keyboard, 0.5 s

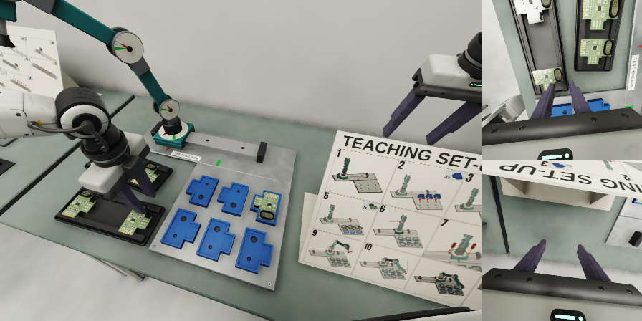R 373 304 345, 6 98 19, -96 0 28, 78. L -235 446 260, 1 100 0, 27 0 96, 36. Base. Head -7 49. Camera 504, 0 75 66, 100 0 0

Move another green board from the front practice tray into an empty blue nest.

L> a19 w1
